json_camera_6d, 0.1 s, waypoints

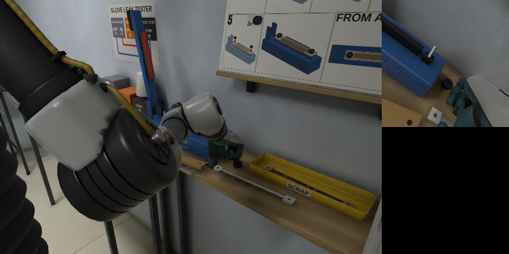R 84 104 730, -1 90 44, 67 -32 67, 18, tips 17 24 106, 17 70 108, 6 44 74, -10 40 67, -21 39 60. Base. Camera 424, -3 -91 -41
{"arm": {"position": [0.084, 0.104, 0.730], "rotation": [-0.742, -0.306, 0.597, 0.670, -0.319, 0.670], "gripper": 0.018, "thumb": [0.017, 0.024, 0.106], "index": [0.017, 0.070, 0.108], "middle": [0.006, 0.044, 0.074], "ring": [-0.010, 0.040, 0.067], "little": [-0.021, 0.039, 0.060]}, "base": [0.000, 0.000, 0.000]}

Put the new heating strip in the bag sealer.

{"arm": {"position": [0.084, 0.106, 0.731], "rotation": [-0.736, -0.309, 0.603, 0.677, -0.318, 0.663], "gripper": 0.018, "thumb": [0.017, 0.023, 0.106], "index": [0.017, 0.070, 0.107], "middle": [0.006, 0.044, 0.074], "ring": [-0.010, 0.040, 0.067], "little": [-0.021, 0.038, 0.059]}, "base": [0.000, 0.000, 0.000]}
